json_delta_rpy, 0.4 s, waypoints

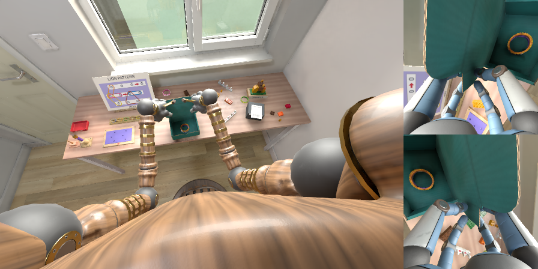R 679 -116 922, 51 12 -85, 49 -85 17, 28, tips 0 -24 179, 24 0 179, 0 24 179, -23 0 179. L 680 117 923, 50 -12 -86, -50 -85 -17, 28, tips 0 24 179, 24 0 179, 0 -24 179, -24 0 179. Base. Camera 95 -13 1710, 42 -9 -90, -22 -98 0

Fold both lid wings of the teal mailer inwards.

{"right": {"position": {"x": -5.4, "y": 3.3, "z": 2.0}, "rotation": {"roll": 8.0, "pitch": -0.2, "yaw": -15.7}, "thumb": {"thumb_x": 0.0, "thumb_y": 0.8, "thumb_z": 0.4}, "index": {"index_x": 0.5, "index_y": -0.1, "index_z": -0.3}, "middle": {"middle_x": 0.0, "middle_y": 0.8, "middle_z": -0.3}, "ring": {"ring_x": -0.5, "ring_y": 0.0, "ring_z": -0.1}}, "left": {"position": {"x": -4.8, "y": -3.0, "z": 2.0}, "rotation": {"roll": -7.9, "pitch": -0.5, "yaw": 15.8}, "grip": 0.15, "thumb": {"thumb_x": 0.0, "thumb_y": -0.3, "thumb_z": -0.1}, "index": {"index_x": 0.0, "index_y": 0.1, "index_z": 0.1}, "middle": {"middle_x": 0.0, "middle_y": -0.6, "middle_z": 0.4}, "ring": {"ring_x": -0.3, "ring_y": 0.0, "ring_z": -0.2}}, "base": {"forward": -0.5, "left": 0.0, "turn_left": 0.0}}
